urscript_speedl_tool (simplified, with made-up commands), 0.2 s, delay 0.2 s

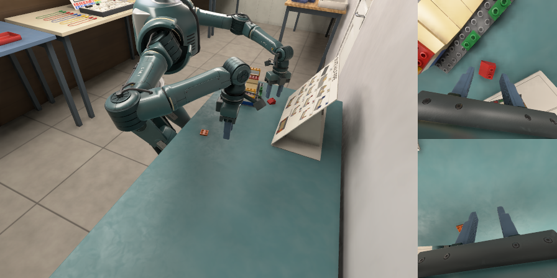R 89 481 592, 0 100 0, -26 0 -96, 38. L 353 585 1022, 0 100 0, 96 0 30, 50. Base. Camera 632, 4 66 75, 100 -5 0

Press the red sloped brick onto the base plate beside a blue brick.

right: speedl(in_tool([0.000, 0.000, 0.000, 0.00, 0.00, 0.00]), a=5)
right: rq_move(166)
left: speedl(in_tool([0.000, -0.003, 0.075, 0.00, 0.00, 0.03]), a=5)
left: rq_move(166)
set_base([0.000, 0.000, 0.00])
